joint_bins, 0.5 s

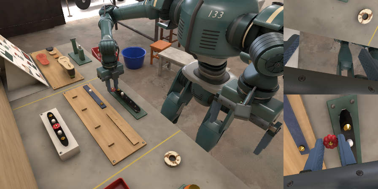R joints 64 61 -82 122 -109 85 -28, 361 -238 67, 0 -1 -100, -100 1 0, 26. L joints 97 79 -80 128 -79 102 -129, 329 314 253, 0 0 -100, 0 -100 0, 110. Torso joints 408. Base. Camera 692 412 617, -47 -61 -64, -79 61 0

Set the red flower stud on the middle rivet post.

121 98 119 144 110 137 173 0 128 128 128 128 128 128 128 255 128 128 128 128
